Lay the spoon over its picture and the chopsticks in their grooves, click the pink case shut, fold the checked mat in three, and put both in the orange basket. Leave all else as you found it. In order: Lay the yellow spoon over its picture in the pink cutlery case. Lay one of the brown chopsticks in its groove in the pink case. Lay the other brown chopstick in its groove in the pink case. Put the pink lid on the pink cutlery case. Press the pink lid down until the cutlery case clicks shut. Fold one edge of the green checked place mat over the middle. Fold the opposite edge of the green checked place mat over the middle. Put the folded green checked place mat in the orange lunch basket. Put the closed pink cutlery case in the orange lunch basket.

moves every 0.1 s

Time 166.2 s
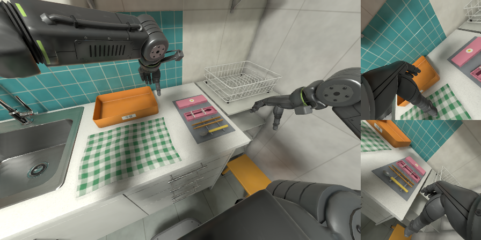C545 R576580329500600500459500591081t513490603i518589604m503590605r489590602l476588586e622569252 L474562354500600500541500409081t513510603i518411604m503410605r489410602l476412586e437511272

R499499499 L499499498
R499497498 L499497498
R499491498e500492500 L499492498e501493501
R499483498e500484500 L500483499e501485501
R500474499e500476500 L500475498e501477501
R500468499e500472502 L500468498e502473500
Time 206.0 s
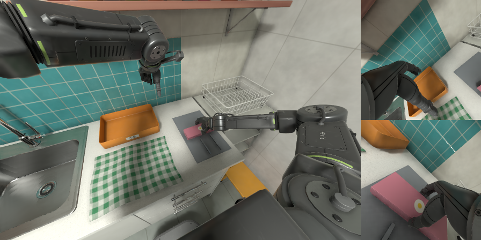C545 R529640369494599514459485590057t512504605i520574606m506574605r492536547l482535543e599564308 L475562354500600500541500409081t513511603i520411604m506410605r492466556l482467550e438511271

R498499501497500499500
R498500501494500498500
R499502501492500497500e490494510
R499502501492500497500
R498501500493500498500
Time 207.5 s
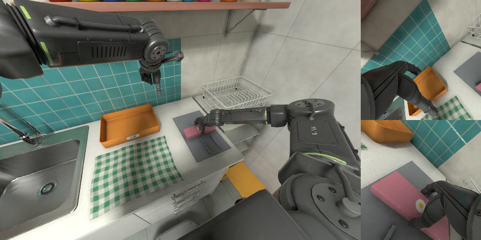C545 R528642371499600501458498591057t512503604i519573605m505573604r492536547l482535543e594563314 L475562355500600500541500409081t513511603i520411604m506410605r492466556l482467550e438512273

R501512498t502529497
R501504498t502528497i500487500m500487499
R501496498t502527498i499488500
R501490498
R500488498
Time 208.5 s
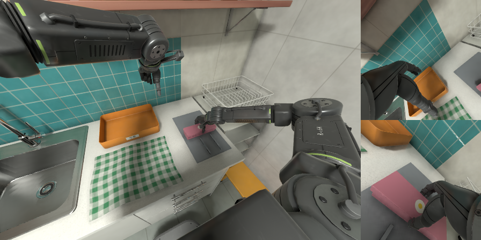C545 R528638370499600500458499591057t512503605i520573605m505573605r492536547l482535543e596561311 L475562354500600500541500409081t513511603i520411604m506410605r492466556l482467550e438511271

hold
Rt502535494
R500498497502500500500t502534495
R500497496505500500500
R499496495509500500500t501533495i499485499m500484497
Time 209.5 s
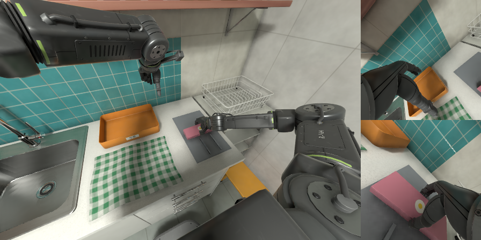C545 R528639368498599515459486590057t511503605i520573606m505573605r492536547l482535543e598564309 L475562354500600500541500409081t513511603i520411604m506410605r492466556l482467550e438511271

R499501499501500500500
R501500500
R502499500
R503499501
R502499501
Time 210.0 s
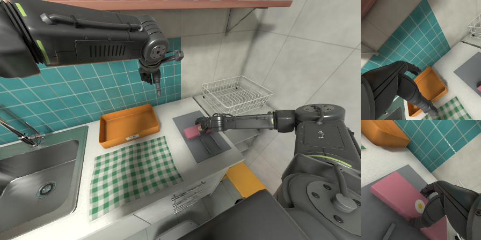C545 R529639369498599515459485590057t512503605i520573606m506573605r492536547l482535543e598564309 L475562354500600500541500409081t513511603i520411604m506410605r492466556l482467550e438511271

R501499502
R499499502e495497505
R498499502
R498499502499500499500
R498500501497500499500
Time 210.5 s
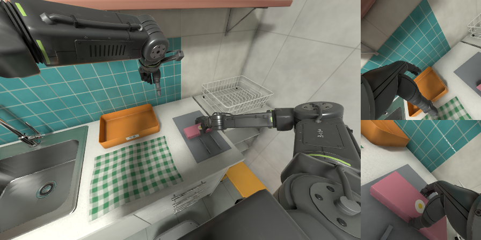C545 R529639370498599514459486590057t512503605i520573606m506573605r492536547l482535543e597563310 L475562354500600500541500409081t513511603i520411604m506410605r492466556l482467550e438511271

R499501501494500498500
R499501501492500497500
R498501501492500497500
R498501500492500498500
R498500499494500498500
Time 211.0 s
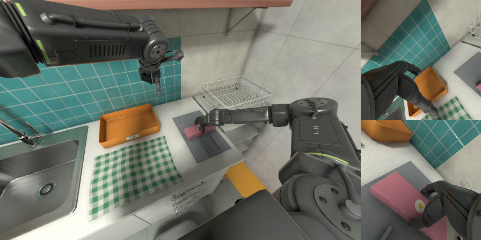C545 R528640370502600504458497591057t511503605i520573606m506573605r492536547l482535543e595562312 L475562354500600500541500409081t513511603i520411604m506410605r492466556l482467550e438511271

R499499499
hold
R499499499500500500500t503532496
hold
hold
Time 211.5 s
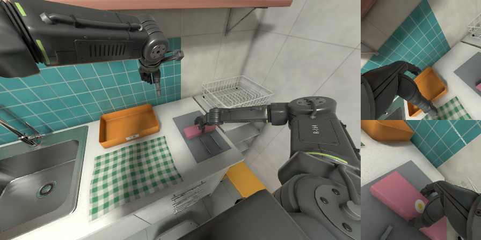C545 R528641371502600502458499591058t512503605i520573605m505573605r492536547l482535543e594561313 L475562354500600500541500409081t513511603i520411604m506410605r492466556l482467550e438511271

hold
Rt502524498i499489499m499488498
Rt501508500i500496500m500496500
R500499498t500499500i500501500m500501500
Rt500499500i500501500
Rt500499500i500502500m500502500
Rt500499500i500502500m500502500
Rt500497500i500504500m500504500
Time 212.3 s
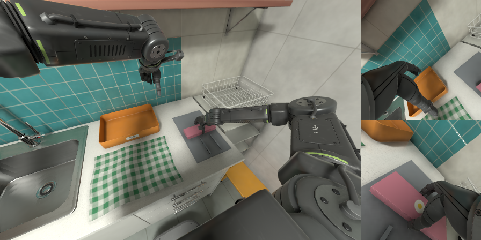C545 R528641370502600502458499591064t512500604i520576605m505576605r492536547l482535543e594561313 L475562354500600500541500409081t513511603i520411604m506410605r492466556l482467550e438511271

Rt500498500
Rm500503500r500500503l500500502
Rt501501500i500501500r500498505l500498504
R499498499r500499503l501497504
R500494498499500501500r500499504l501498504
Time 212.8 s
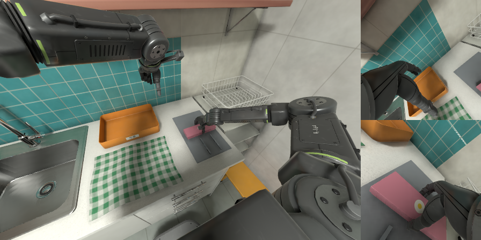C545 R528640370502600502458499591068t513499604i520579605m505580605r492535551l482533547e594561313 L475562354500600500541500409081t513511603i520411604m506410605r492466556l482467550e438511271

R500489498r500499504l500500502
R501486497499500502500l500500502
R501486498499500502500
R501490498499500501500
Rl500500501
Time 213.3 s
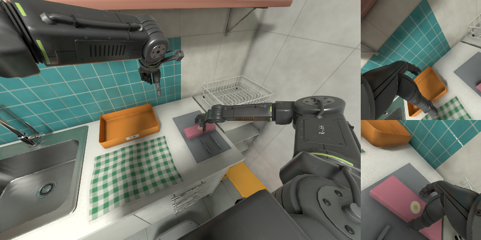C545 R529636370500600500458500591068t513499604i520579605m505580605r492534555l482533549e596560311 L475562354500600500541500409081t513511603i520411604m506410605r492466556l482467550e438511271

hold
Rt500503500i500498500m500497500
Rt500509500i500492500m500491500
Rt500512500i500489500m500488500
Rt500511500i500489500m500490500
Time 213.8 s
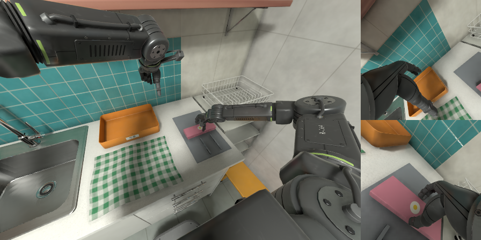C545 R529636370500600500458500591049t513508605i520570605m505570605r492534555l482533550e596559311 L475562354500600500541500409081t513511603i520411604m506410605r492466556l482467550e438511271

Rt500507500i500497500m500497500l501500499
Rt499500500i500499500m500499500l501500500
Rt500502500i500497500m500498500
Rt501513498i499491499m500492499r500500498l500500499
Rt500503500i500498500m500498500r500500501l499500500
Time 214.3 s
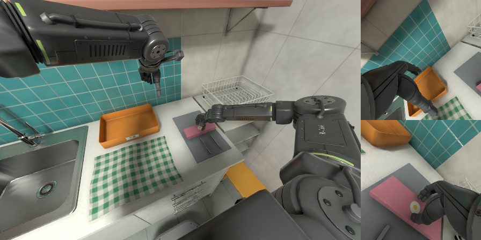C545 R529636370500600500458500591031t513518604i519562605m505563605r492534554l482533549e596559311 L475562354500600500541500409081t513511603i520411604m506410605r492466556l482467550e438511271

Rt500498500i500502500r500500501l500500501
Rm500503501l500500501
hold
R499500498
R499503498t500499500
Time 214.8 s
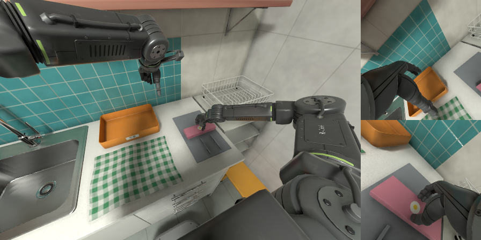C545 R529636370500600500458500591039t513514604i520566605m505565605r492534556l482533550e596559311 L475562354500600500541500409081t513511603i520411604m506410605r492466556l482467550e438511271

R499507498
R500510499
R500512499
R500515499
R500519499
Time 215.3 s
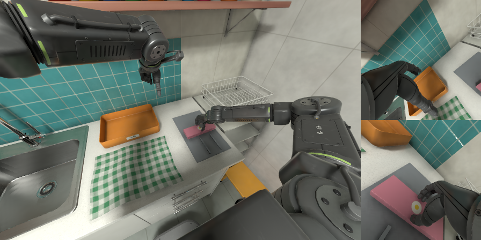C545 R528638372500600501458499591040t512512604i519565605m505565605r492534556l482533550e595561313 L475562354500600500541500409081t513511603i520411604m506410605r492466556l482467550e438511273

R501519499
Rt501501501m500501501
Ri501501501m501502501
Ri502501501
R501512499t502502501
R501505499
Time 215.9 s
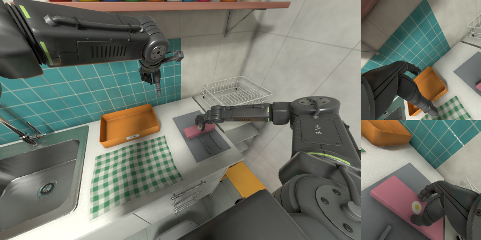C545 R528638372500600501458499591040t512513604i519565605m506565605r492534556l482533550e594561314 L475562355500600500541500409081t513511603i520411604m506410605r492466556l482467550e438512273

R501499499
R501494499t502498501i502504500m500505501
R500493498t502491501i501511500m500512501
Rt501485500i500517500m500519500
Rt499488499i499512499m500512499
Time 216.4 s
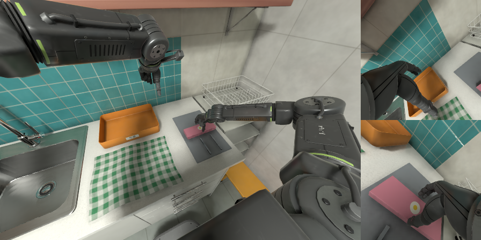C545 R529636370500600500458500591065t514502605i521579606m506580606r492534556l482533550e596560311 L475562354500600500541500409081t513511603i520411604m506410605r492466556l482467550e438511271

Ri499505499m499504499
hold
R500501499
R499506499m500499500
R499511499
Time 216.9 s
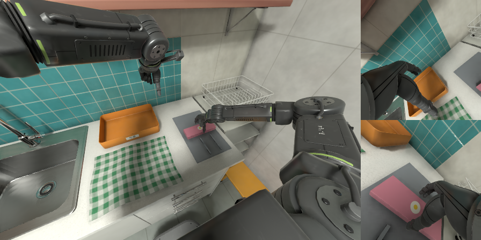C545 R529637370500600500458500591070t513498604i520581605m505581605r492534556l482533550e596560311 L475562354500600500541500409081t513511603i520411604m506410605r492466556l482467550e438511271

R499514498e494503505
R500514498
R500510499
hold
hold
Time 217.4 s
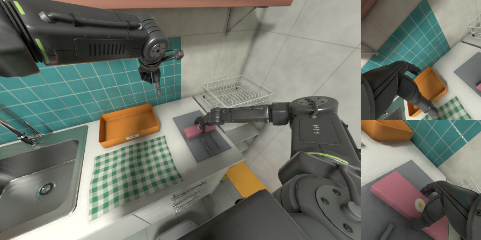C545 R529641370500600500458500591070t513498604i520581605m505581605r492534556l482533550e594561312 L475561354500600500541500409081t513511603i520411604m506410605r492466556l482467550e438511271

Rt500503500i500496500m500497500
Rt500506500i500493500m500495500
Ri500493500m500495500
Rt500505500i500498500m500495500
Rt500501500i500498500m501500500
Rt500512500i499492501m500495500r500500499l500500499
Rt501524498i499486500m500489499r500500497l501500498
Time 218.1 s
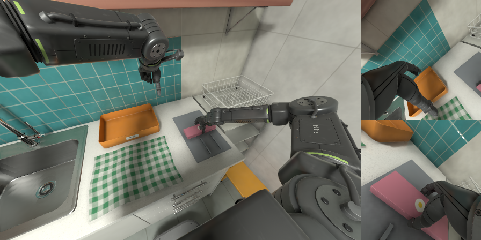C545 R529641370500600500458500591059t513504604i520575605m505576605r492534555l482533550e594561312 L475561354500600500541500409081t513511603i520411604m506410605r492466556l482467550e438511271

Rt502533495i499482499m499485497
R499498498l501500498
R499494498t502533494i499482498m500485497r500500498l501500498
R500489498r500500498
R500489498m500485498r500500498l500500498
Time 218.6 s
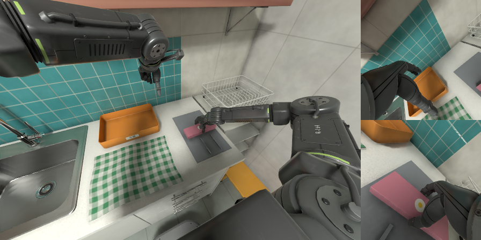C545 R529639370500600500458500591057t513505605i520574605m506575605r492534552l483533547e595560312 L475561354500600500541500409081t513511603i520411604m506410605r492466556l482467550e438511271

Rt502532495i498483499r500500498l500500498
Rt502530495m499486498r500500498
R499498499t502529496i499484499m499487498r500500498l500500498
Rr500501498l500501498
Rt502528496
hold
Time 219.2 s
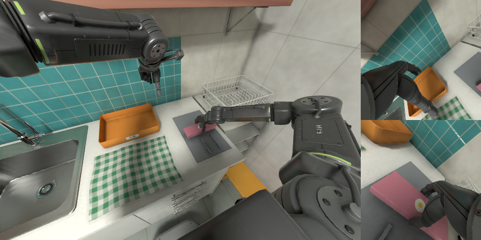C545 R529638370500600500458500591057t513504605i520574605m505575605r492534548l482534543e595560312 L475561354500600500541500409081t513511603i520411604m506410605r492466556l482467550e438511271

R499501498
R500506498r499501499l500501499
R500508499t501514499i499492500m500493499r500501499
R500506499t499500500i500499500m500499500r500499500l500499500
Rt500499500i500501500m500501500r500499501l500499501
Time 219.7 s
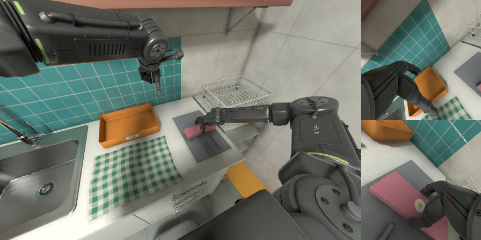C545 R529641370500600500458500591060t513502604i520575605m505575605r492534548l482534543e594561312 L475561354500600500541500409081t513511603i520411604m506410605r492466556l482467550e438511271

Rt500499500i500502500m500502500
Rt500499500i500503500m500503500
Rt500499500i500503500m500503500
Rt500496500i500504500m500504500r500500502l501500501
Rt500497500m500502500l501499503
Rr500501504
Rt500501500r500500503l500500504
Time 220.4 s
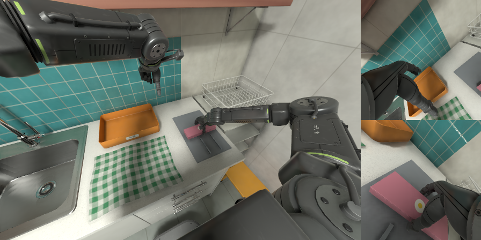C545 R529641370500600500458500591070t512498604i520580605m505580605r492534551l482533546e594561312 L475561354500600500541500409081t513511603i520411604m506410605r492466556l482467550e438511271

R499494498t500501500
R499484498r500500502
R499472499l500500502
R500462499r500500502
R499456499
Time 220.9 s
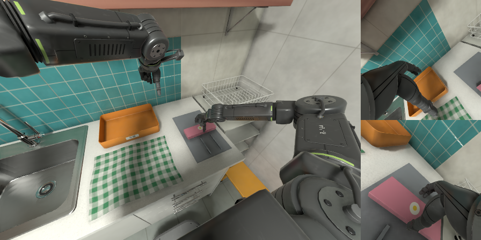C545 R529634370500600500458500591069t512499604i520580605m505580605r492534554l482533550e596559311 L475561354500600500541500409081t513511603i520411604m506410605r492466556l482467550e438511271

R499454498e507484494 Le500502502
R499457498
R500463498
R499473498
R499484498
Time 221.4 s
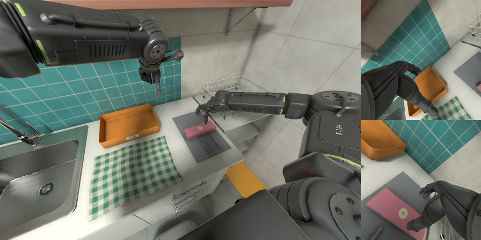C545 R529618370500600500458500591069t512499604i520580605m505580605r492534555l482533550e599554308 L475562354500600500541500409081t513511603i520411604m506410605r492466556l482467550e438511271

hold
R500497499
hold
hold
B500501500
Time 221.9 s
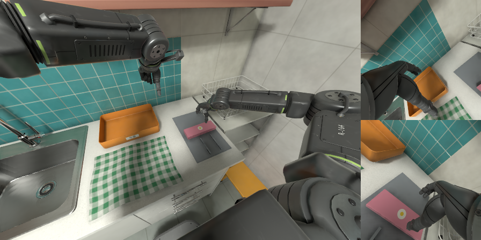C545 R529616370500600500458500591069t512499604i520580605m505580605r492534555l482533550e600553308 L475562354500600500541500409081t513511603i520411604m506410605r492466556l482467550e438511271

B500509500
B500522500
B500537499
B500549499
B500556499
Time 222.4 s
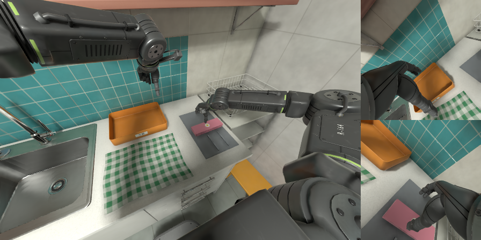C545 R527616370500600500458500591069t512499604i520580605m505580605r492534555l482533550e601553309 L473562353500600500541500409081t513511603i520411604m506410605r492466556l482467550e438511271

B500556499
B500551499
B500541499
B500527499
B500512500
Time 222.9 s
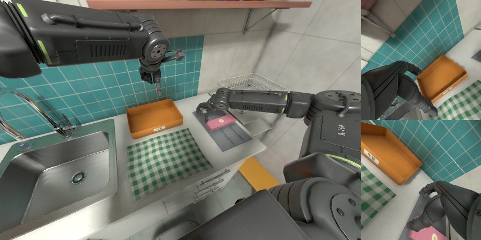C545 R530616371501600500458500591069t512499604i520580605m505580605r492534555l482533550e602554309 L475562354500600500541500409081t513511603i520411604m506410605r492466556l482467550e440511272

hold
hold
hold
hold
hold
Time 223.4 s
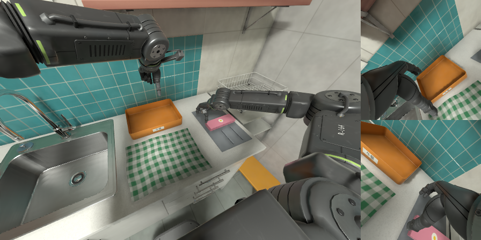C545 R528616370500600500458500591069t512499604i520580605m505580605r492534555l482533550e599553308 L474562354500600500541500409081t513511603i520411604m506410605r492466556l482467550e437511271

hold
hold
hold
R501499499 L501499499
hold
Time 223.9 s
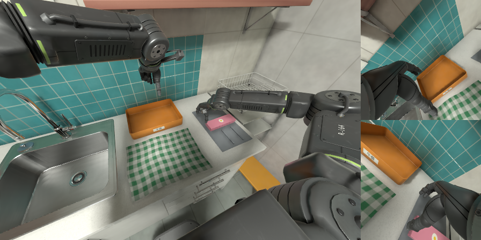C545 R529616370500600500458500591069t512499604i520580605m505580605r492534555l482533550e599553308 L475562354500600500541500409081t513511603i520411604m506410605r492466556l482467550e437511271

Re500505500 L498498498e501506500
R498498498e500509500 Le502511499
Re501514499 Le504515498
Re501516498 Le505518498
Re501517498 Le505519498
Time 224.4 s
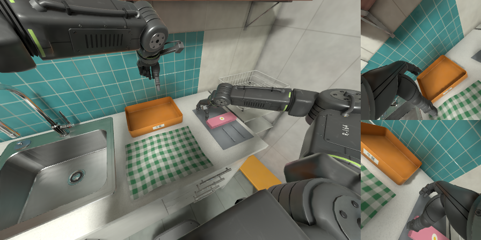C545 R529610370500600500458500591069t512499604i520580605m505580605r492534555l482533550e600551307 L475556354500600500541500409081t513511603i520411604m506410605r492466556l482467550e438509270

Re501517499 Le505518498
Re500515499 L499500498e504516499
R499499498e500511500 Le504513500
hold
hold
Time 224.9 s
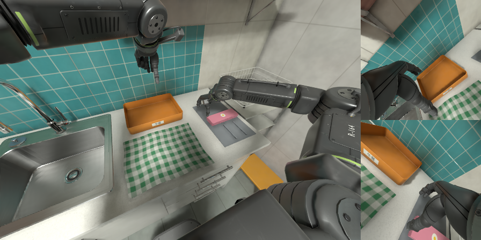C545 R529604370500600500458500591069t512499604i520580605m505580605r492534555l482533550e601551307 L475549354500600500541500409081t513511603i520411604m506410605r492466556l482467550e439508270

hold
hold
R489501496500495500500t500505500i500495500m500495500 L497507491500503500500t500496501i500507501m500504500e488504500
R477502492500490500500t500511500i500489500m500490500 L494516484500508500500t500490501i500513501m500510500e476503496
R462504487500484500500t500505500i500498500m500498500 L490528475501513500500t500489501i500514501m500512500e461504492
R450505483500480500500t501514499i499494500m500494499r500500499l500500499 L487537467501517499500t500487500i500511500m500512500e452507489
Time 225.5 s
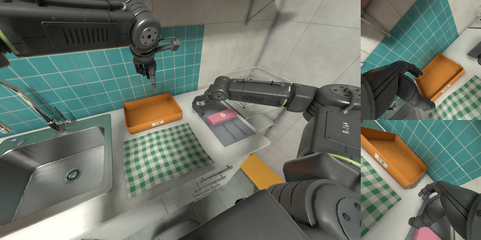C545 R521605368500600500448500585055t513506604i520574605m505574605r492534555l482533550e598550309 L473555349499600501532501405065t513500605i520425606m505421605r492466556l482467550e432508268

R441506480500477500500t500503500i500496500m500496500r500500501l501500500 L487544461501520499500t500488500i500504500m500512500e448510487
R437506478500476500500t500503500i500495500m500495500r500500501 L486548458500522499500t500495500i500504500m500505500e450512485
R436506478500476501500t500506500i500497500m500497500r500500501 L486550456500523500500t500495500i500504500m500505500
R436507478500476501500t501517498i499493500m500493499r500500498l500500498 L486550456500523500500t500493500r500500499
R435507478500476501500t500498500i500499500m500499500r500499500l499500500 L486550456500523499500t500499500i500501500m500502500
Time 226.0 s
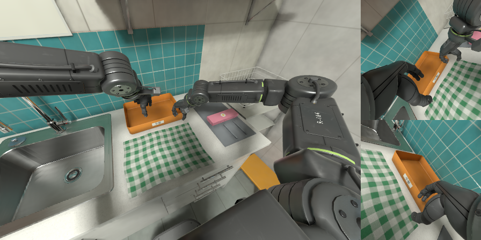C545 R495607359500600500422500563032t513521604i519566605m505565604r492534555l482533549e585549319 L468575333500600502501502400045t513488605i520432606m505431605r492466555l482467550e413513261

R435507477500476501500r500500501e452499523 L486551456499523499500t500495500i500503500m500504500
R434507478500476501500r500500501l500500501 L486551456500524499500t500501500i500501500m500501500
R435507478500476501500 L486550456500524499500e465528484
R435508478500476501500 L486550457500523500500i500499500
R436509478500476501500 L486548458500523500500
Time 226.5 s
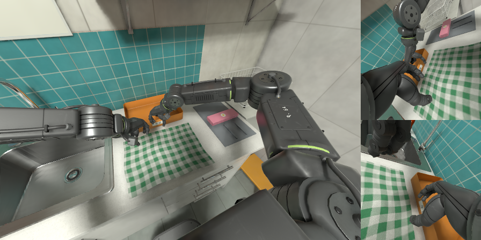C545 R469611350500600500405500532045t513510604i520568605m505568605r492534556l482533550e565550327 L462596316501600502468503405044t513489605i520432606m505432605r492466555l482467550e397524254

R436513478500476501500 L488543461500523500500
R437516478501476501500e440519506 L488538463500523499500
R438519478501476501500e439522501 L488537461500523499500
R440522479501476501500 L486537457500522499500
R442523480500476501500 L485535454500522500500e477526471
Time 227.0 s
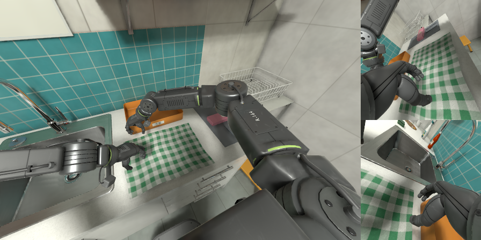C545 R443619342500600500400500498045t513510604i520568605m505568605r492534556l482533550e540558329 L457613299503600502439504421044t513489605i520432606m505432605r492466555l482467550e386535245

R447522481500477501500 L486532454500522500500e477526468
R457518484500480501500 L487528457500522500500e481524469
R468514488500485501500 L488524461501520500500e486518472
R482508493500491501500 L491518469501517500500e490515477
R492504496 L495513477500513500500e492510483
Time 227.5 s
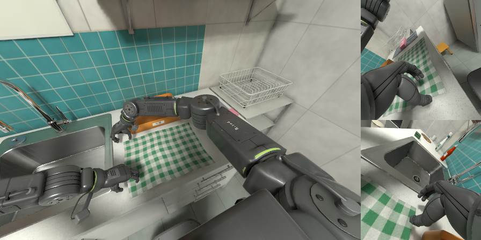C545 R428625337500600499403500475045t513510604i520568605m505568605r492534556l482533550e521568324 L452623284503600503419504441044t513489605i520432606m505432605r492466555l482467550e379544233

R499501498501498501500 L498508486
L500504493500504500500
hold
hold
hold
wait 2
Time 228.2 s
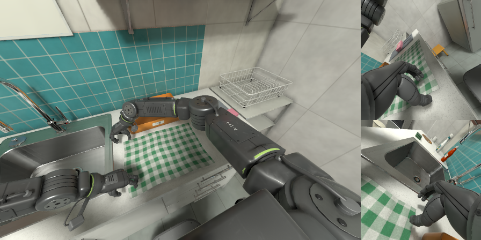C545 R428625336499600500404499474045t513510604i520568605m505568605r492534556l482533550e520568323 L451625281504600503416505445044t513489605i520432606m505432605r492466555l482467550e378546230

hold
R503499501 L503499499
hold
hold
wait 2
R503506499 L506507499e500509505
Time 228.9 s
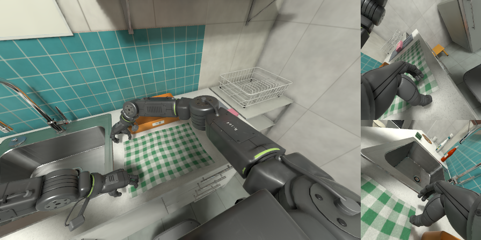C545 R428625337499600500404499474045t513510604i520568605m505568605r492534556l482533550e520568323 L451625281504600503416505445044t513489605i520432606m505432605r492466555l482467550e378546230

R504513499 L509514500499500501500e500520508
R504517499 L510519501e500528508
R504518499e498507498 L509519502e501529506
R503516499e498509497 L507516501e500523504
R502513498500500499500 L504513499
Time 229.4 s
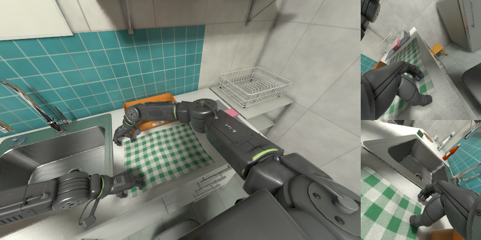C545 R429632337499600500404499474045t513510604i520568605m505568605r492534556l482533550e520571323 L454632282503600501416503445044t513489605i520432606m505432605r492466555l482467550e378556232

L502508499
hold
hold
Rt500504500i500497500m500498500 Lt500497500i500503500m500503500
R501501500t501506500i500495500m500495500 Lt500495500i500505500m500505500
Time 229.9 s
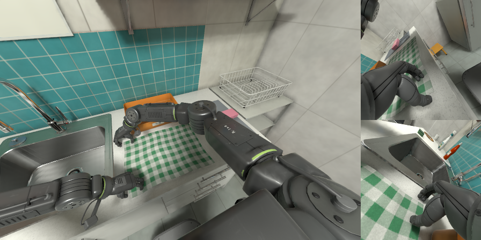C545 R429633337500600500403500474043t512511604i520566605m505567605r492534556l482533550e519572322 L454633282503600501416503445043t513489604i520434606m505434605r492466555l482467550e378558233

Ri500495500 Li500505500m500505500
Ri500495500m500495500 Li500506500m500505500
Rt500505500i500495500m500496500 Lt500495500i500506500m500505500
Ri500495500m500496500 Lt500495500i500506500m500505500
Rt500504500i500495500m500496500 Lt500499500i500506500m500505500
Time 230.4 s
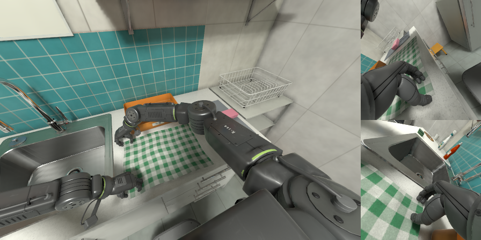C545 R429633337500600500403500474031t513515604i520558605m505559605r492534556l482533550e519572323 L454633282503600501416503445034t512489605i519442606m505442605r492466555l482467550e378557233

Rt500505500i500495500m500496500 Li500506500m500505500
Ri500495500m500496500 Li500506500m500505500
Rt500505500i500495500m500496500 Lt500499500i500507500m500505500
Rt499505500i500495500m500496500 Li500507500m500505500
Rt499505500i500495500m500496500 Li500507499m500505500
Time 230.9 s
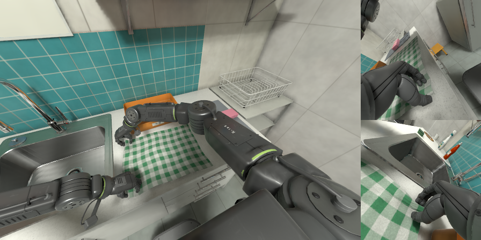C545 R429633337500600500403500474020t513519605i520551606m505553605r492534556l482533550e519572322 L454633282503600502416503445027t513489605i519451606m505449606r492466555l482467550e377558233

Rt499506500i500494500m500496500 Li500508499m500506500
Rt499506500i500494500m500495500 Li500507499m500506500
R501502499500500501500t499506500i500494500m500495500 Li500506500m500506500
Rt499506500i500494499m500495500 Li500505499m500505500
Rt499507499i500493498m500495500 Li500504499m500505500
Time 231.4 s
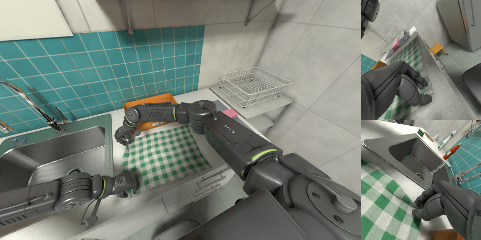C545 R429633337500600500403500474006t514525605i520542605m505546605r492534556l482533550e519572323 L454633282503600502416503445017t513489605i520460605m505458605r492466555l482467550e377558233

Rt499507499m500495500 Lt500495500m500502500
Rt498507499m500495500 Lt501479496i498507497m499506496r500500499l500500499
Rt498501500m500495500 Lt503465490i495513494m498512492r500500498l500500498
Rt499508498i498497499m500497498 Lt505458482i493516490m498517488r500500497
Rt501524491i495490496m499490494r500500498l500500498 Lt504465484i494513492m498515491l501500498
